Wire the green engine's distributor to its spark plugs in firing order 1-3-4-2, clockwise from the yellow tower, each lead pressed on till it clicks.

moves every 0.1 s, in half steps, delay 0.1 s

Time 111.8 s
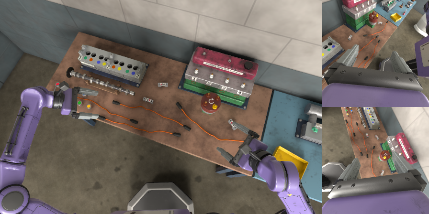C570 R549694296456564563550459576094e610723223 L426708333581558507513493401094e372683246

hold
R500496500 L500496500
R500488500e500488500 L500488500e500488500
R500474500e500476500 L500476500e500474500
R500460500e500460500 L500460500e500458500
R499448498e500448500 L499448498e500450500
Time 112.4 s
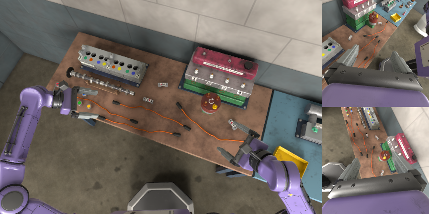C570 R549692296456564563550459576094e610722223 L426706333581558507513493401094e372682246

R499436498e499438503 L499436498e503444501
R499434498e499438503 L500434500e503444501
R500438500e499440503 L500438500e503444501
R500444500e500446500 L500444500e500446500
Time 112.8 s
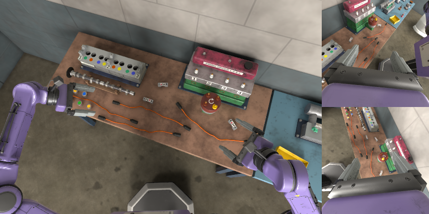C570 R549684296456564563550459576094e610712223 L426698333581558507513493401094e372673246

R501446502e500446500 L500446500e500446500
R500450500e500448500 L500448500e500446500
R500448500e500448500 L500446500e500446500
R500448500e500448500 L500446500e500446500
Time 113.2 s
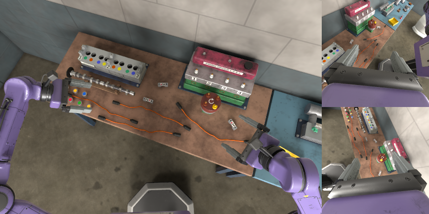C570 R549673296456564563550459576094e610703223 L426687333581558507513493401094e372664246

R500444500e500446500 L500446500e500446500
R500446500e500446500 L500446500e500446500
R500448500e500448500 L500448500e500446500
R500448500e500448500 L500446500e500446500
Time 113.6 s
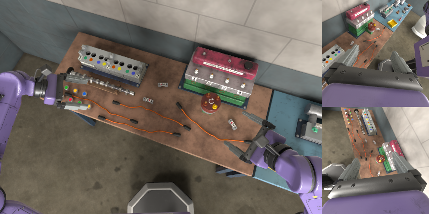C570 R549664296456564563550459576094e610694223 L426678333581558507513493401094e372655246

R500448500e499448498 L500448500e500446500
R499444498e500446500 L500446500e500446500
R499446498e499446498 L500446500e500446500
R500452500e501450497 L500452500e497448499
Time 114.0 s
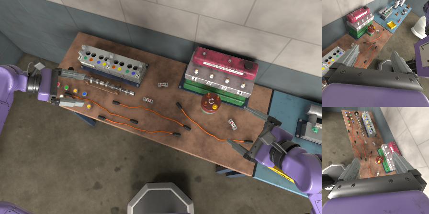C570 R549655296456564563550459576094e610685223 L426669333581558507513493401094e372646246

R500462500e502460495 L500462500e496452500
R500476500 L500478500e496468500
hold
hold
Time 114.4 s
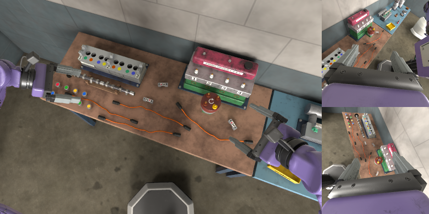C570 R549648296456564563550459576094e610678223 L426662333581558507513493401094e372638246

hold
B501500501
B508500508
B521500520
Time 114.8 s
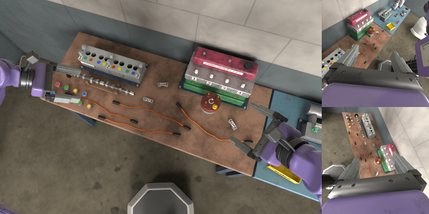C570 R549648296456564563550459576094e610678223 L426662333581558507513493401094e372638246

L497500503 B536501535
B548502547
R492506521 L492508517 B558503557
B564504561
